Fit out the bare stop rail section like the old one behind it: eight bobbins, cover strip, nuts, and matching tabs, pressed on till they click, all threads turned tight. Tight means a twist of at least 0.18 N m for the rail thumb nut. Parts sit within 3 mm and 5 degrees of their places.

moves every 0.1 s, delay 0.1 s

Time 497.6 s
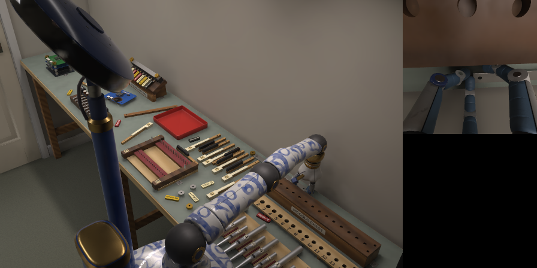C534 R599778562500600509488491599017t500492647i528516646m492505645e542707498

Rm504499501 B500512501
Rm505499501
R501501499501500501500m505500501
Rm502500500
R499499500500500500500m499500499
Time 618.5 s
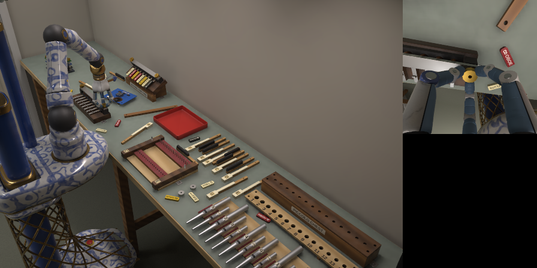C534 R368761713499600500524500403019t500482646i516509645m485508645e346647654

hold
hold
R500500500500500500500
hold
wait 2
R501499499500498500500t500508497i491495496m508496496
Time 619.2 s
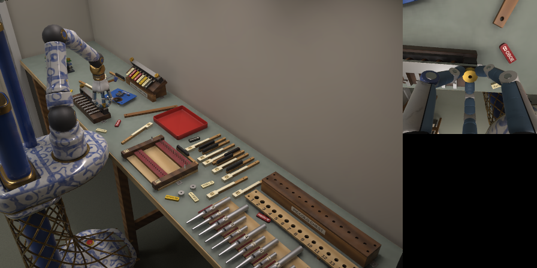C534 R368761713500600500519500402019t500482646i516509645m485508645e345647654

R502499499499496500500t500501499i498499499m502499499
R502500499499491500500t500499500i501500500m500501500
R501500499500482500500t500499500i502501500m499501500
R501500499500466501500t500499500i502501500m499502500
R501500500500451501500t500498500i502501500
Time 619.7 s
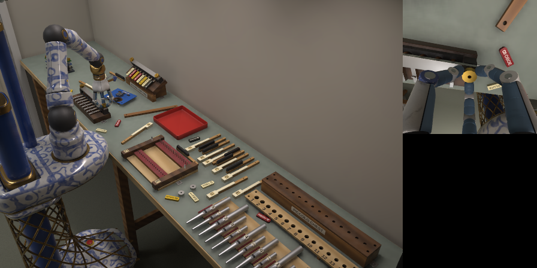C534 R368761712500600500534500406023t500480646i517509645m483509646e346647654

R500500500500444500500m499501500
R499499500500444500500t500499499
R500499500500444501500
R500500500500444501500t500499500i501501501m498501501
R500500500500444501500
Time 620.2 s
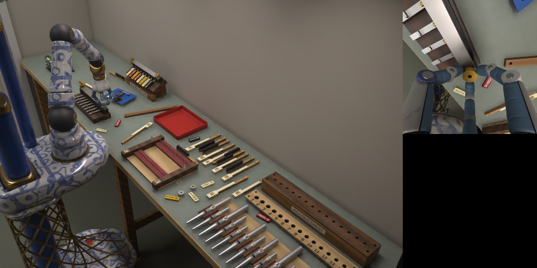C534 R368761712500600499598500479027t500478646i519510645m482510646e354646653

R500499500500444500500t500499501i502501501m498501501
R500499500500443500500t500499500m498501500
R500500500500443501500t500499500
R500500500500444501500m499501500
R500500500500444500500
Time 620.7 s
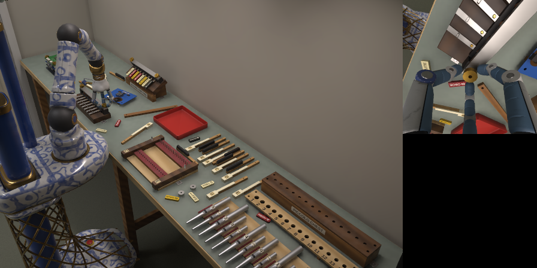C534 R368761712500600499565500576031t500476646i520511646m480511646e362645652

R500500499500443500500
R500500499500443501500
R500500500500444501500
R500500500500444500500
R499500500500444500500
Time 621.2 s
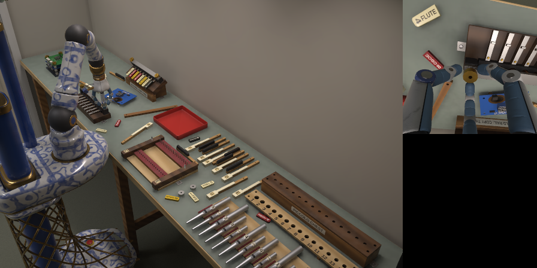C534 R368761712500600500464500593031t500476646i520511646m479512646e370646651

R500500500500444500500
R500499500500444500500
R500499500500444501500
R500500500500443501500
R500500500501444500500
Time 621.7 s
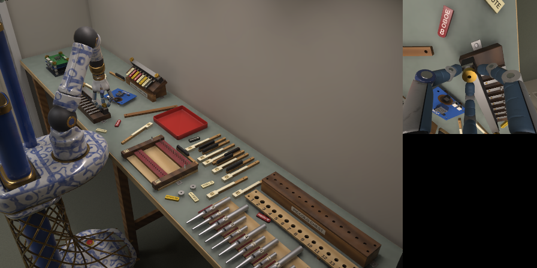C534 R368761712500600500401500513031t500476646i520511646m480512646e379648650

R500500500501444500500
R500500500500444500500
R500500500500444500500
R500499500500448500500
R500499499500468500500
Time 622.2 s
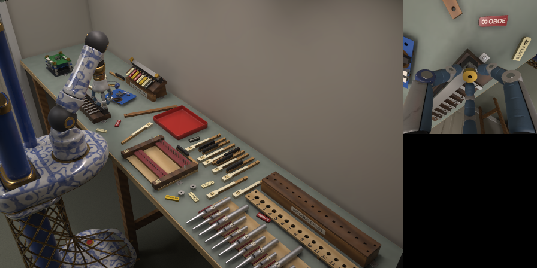C534 R368762713500600500443500418031t500476646i520511646m479512646e389653649

hold
hold
hold
R500500500t500504500i496498500m504498500
R499501500500503500500
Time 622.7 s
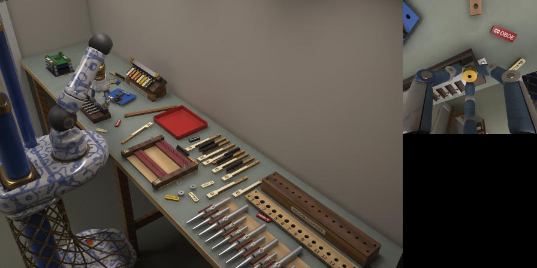C534 R368761712500600500468500405031t500476646i520511646m480512646e392654649

R499501500500509500500t500504500i496498500m504498500
R500500500500518500500t500501500i499500500m500499500
R501499500500534500500t500504499i495497498m505497498
R500500500500549500500t500507497i490494495m509494495
R500500499500555500500t500511495i485492492m514492492
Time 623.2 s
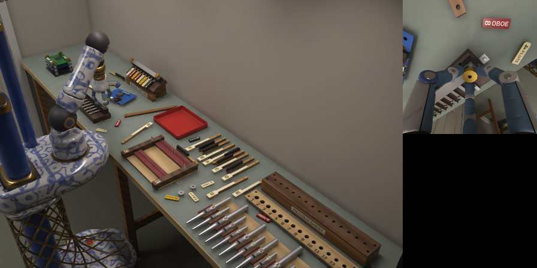C534 R368762712500600500433500426022t500480646i517509646m484509646e389653649

R499500499500556500500t500512494i484492491m514491492
R500499500499556500500t500513494i484493491m514491492
R500499500499556500500i484494492
R500499500500557499500t500512494
R500499500500557499500
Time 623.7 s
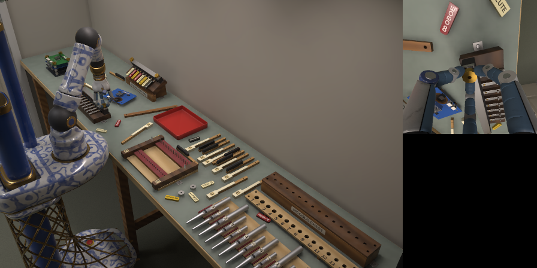C534 R368762712500600500403500523019t500482646i516507645m485509645e379649650

R500499499500557500500
R500499499500556500500
R500499499499556500500
R500500500499556500500
R500500499500557500500t500511495i484494492m514489492
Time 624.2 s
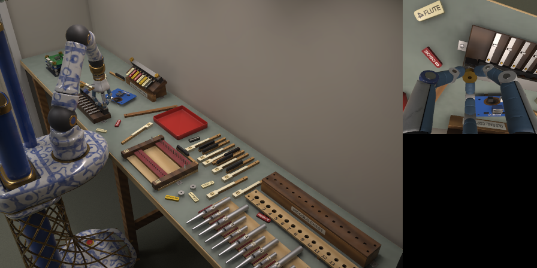C534 R368762712500600499474501597019t500482645i515508645m485509645e370646651

R500499499500557499500
R500499499500557499500
R500500499500557500500
R501500499500556500500
R501500499500556500500
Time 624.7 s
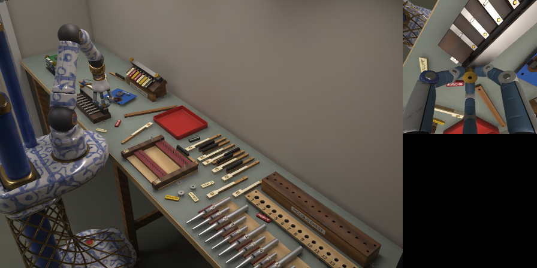C534 R368762713500600500573500568019t500482645i515508646m485509645e362645652

R500500499500556500500i483495492
R500500499499556500500
R500500499499556499500
R500500498500557499500
R501500498500557499500
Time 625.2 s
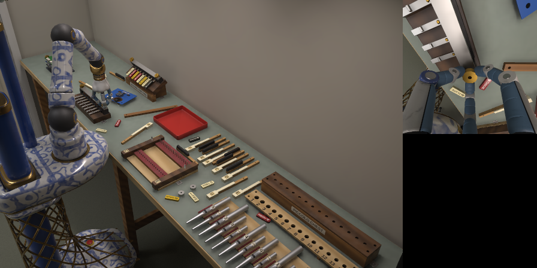C534 R368762713500600499595500468019t500482645i515508646m485509645e354646653

R501500498500557500500
R500500498500556500500
R500500498500553500500
R500500499499532499500
R500500499499510499500
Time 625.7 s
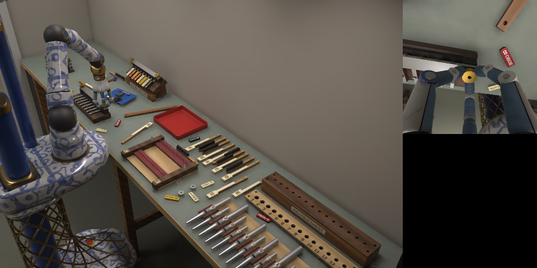C534 R368762713499600500523501403019t500482646i515508646m484508645e346647654

hold
hold
R500500499500499500500t500506497i492498496m507494496
R500500499500497500500t500501500i499500500m501500500
R500500499500491500500t500499500i501500500m499501500
R500500499500482500500t500499500i501501500m499501500
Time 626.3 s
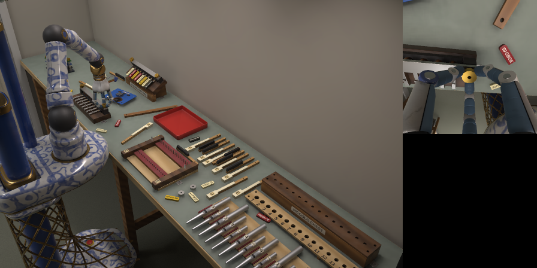C534 R368762713500600500523500403021t500480646i516508646m484509646e345647654

R500500499500466501500t500498500i502501500m498501500
R500500500500451501500m498501500
R500500500500444500500i502501500
R500499500500443500500i501500500
R500499500500444501500
